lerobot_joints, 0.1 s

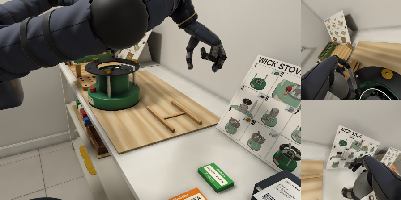R joints 117 50 -106 93 71 -87 80, 610 -330 261, 0 1 -100, 77 -64 0, 56, tips 15 11 124, 24 82 125, 6 82 126, -10 40 66, -21 39 60. L joints 111 29 -103 104 77 -103 122, 539 152 203, -2 -2 -100, -61 -79 3, 40, tips 16 -8 125, 15 -82 125, 6 -45 62, -10 -43 56, -22 -42 51. Torso joints 630. Base. Camera 103 -832 479, 49 76 -43, 85 -53 2
{"right_j1.pos": 117.1, "right_j2.pos": 50.1, "right_j3.pos": -106.3, "right_j4.pos": 93.2, "right_j5.pos": 71.1, "right_j6.pos": -87.2, "right_j7.pos": 80.5, "right_grip.pos": 58, "right_thumb_x.pos": 15.0, "right_thumb_y.pos": 11.2, "right_thumb_z.pos": 124.3, "right_index_x.pos": 23.7, "right_index_y.pos": 81.9, "right_index_z.pos": 125.3, "right_middle_x.pos": 6.1, "right_middle_y.pos": 82.2, "right_middle_z.pos": 125.5, "right_ring_x.pos": -9.7, "right_ring_y.pos": 40.4, "right_ring_z.pos": 66.2, "right_little_x.pos": -21.1, "right_little_y.pos": 38.7, "right_little_z.pos": 59.8, "left_j1.pos": 110.8, "left_j2.pos": 29.4, "left_j3.pos": -103.3, "left_j4.pos": 104.0, "left_j5.pos": 77.2, "left_j6.pos": -102.6, "left_j7.pos": 122.0, "left_grip.pos": 42, "left_thumb_x.pos": 15.8, "left_thumb_y.pos": -8.4, "left_thumb_z.pos": 124.5, "left_index_x.pos": 15.3, "left_index_y.pos": -81.8, "left_index_z.pos": 125.4, "left_middle_x.pos": 6.3, "left_middle_y.pos": -44.9, "left_middle_z.pos": 62.3, "left_ring_x.pos": -10.5, "left_ring_y.pos": -43.1, "left_ring_z.pos": 55.9, "left_little_x.pos": -21.8, "left_little_y.pos": -41.5, "left_little_z.pos": 51.0, "t1.pos": 630.5, "forward.pos": 0.0, "left.pos": 0.0, "turn_left.pos": 0.0}

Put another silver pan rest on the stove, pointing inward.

{"right_j1.pos": 117.2, "right_j2.pos": 50.1, "right_j3.pos": -106.3, "right_j4.pos": 93.3, "right_j5.pos": 71.1, "right_j6.pos": -87.3, "right_j7.pos": 80.5, "right_grip.pos": 58, "right_thumb_x.pos": 15.0, "right_thumb_y.pos": 11.0, "right_thumb_z.pos": 124.3, "right_index_x.pos": 23.6, "right_index_y.pos": 82.1, "right_index_z.pos": 125.3, "right_middle_x.pos": 6.0, "right_middle_y.pos": 82.3, "right_middle_z.pos": 125.5, "right_ring_x.pos": -9.8, "right_ring_y.pos": 40.4, "right_ring_z.pos": 66.2, "right_little_x.pos": -20.8, "right_little_y.pos": 38.6, "right_little_z.pos": 59.8, "left_j1.pos": 111.9, "left_j2.pos": 27.4, "left_j3.pos": -105.4, "left_j4.pos": 102.4, "left_j5.pos": 79.6, "left_j6.pos": -102.7, "left_j7.pos": 126.3, "left_grip.pos": 25, "left_thumb_x.pos": 16.9, "left_thumb_y.pos": -26.7, "left_thumb_z.pos": 123.3, "left_index_x.pos": 16.1, "left_index_y.pos": -63.9, "left_index_z.pos": 122.5, "left_middle_x.pos": 6.3, "left_middle_y.pos": -44.9, "left_middle_z.pos": 62.2, "left_ring_x.pos": -10.2, "left_ring_y.pos": -42.6, "left_ring_z.pos": 56.0, "left_little_x.pos": -21.3, "left_little_y.pos": -41.5, "left_little_z.pos": 51.0, "t1.pos": 630.5, "forward.pos": 0.0, "left.pos": 0.0, "turn_left.pos": 0.0}
